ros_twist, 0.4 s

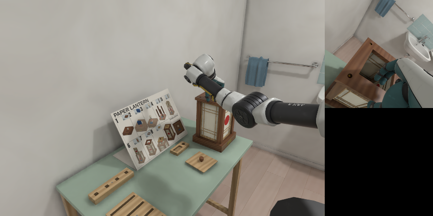R 497 -657 290, 0 -3 -100, -17 -98 3, 42, tips 15 18 125, 24 76 126, 6 74 126, -10 41 66, -22 39 59. Base. Camera 169 326 714, 48 -77 -43, -85 -52 -4

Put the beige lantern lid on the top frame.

twist: {linear: {x: 0.018, y: 0.158, z: 0.033}, angular: {x: 0.00, y: 0.00, z: 0.20}}
gripper: {position: 0.032}
thumb: {thumb_x: 0.000, thumb_y: 0.003, thumb_z: -0.001}
index: {index_x: 0.000, index_y: -0.004, index_z: 0.000}
middle: {middle_x: 0.000, middle_y: -0.004, middle_z: 0.000}
ring: {ring_x: 0.000, ring_y: -0.002, ring_z: 0.002}
little: {little_x: 0.002, little_y: 0.000, little_z: 0.000}
cmd_vel: {linear: {x: 0.000, y: 0.000}, angular: {z: 0.000}}
